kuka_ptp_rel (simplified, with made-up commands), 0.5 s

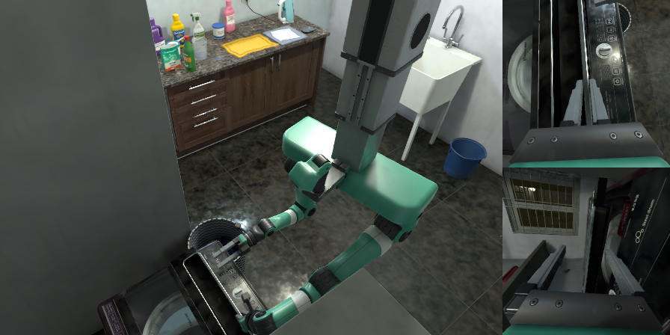R joints 8 -20 126 -7 -26 -83, 399 -267 129, 97 -19 -16, -16 4 -99, 80. L joints -12 64 33 -145 96 -86, 488 -41 127, -10 -56 -82, -98 19 -1, 13. Torso joints 295. Base. Camera 851 363 1406, -51 -50 -70, -70 71 0

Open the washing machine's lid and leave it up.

R: PTP_REL {A1 0.51, A2 8.21, A3 -7.03, A4 1.31, A5 -1.15, A6 -1.27}
L: PTP_REL {A1 0.21, A2 0.67, A3 -0.34, A4 0.00, A5 0.71, A6 0.21}
L: GRIP(0.0)
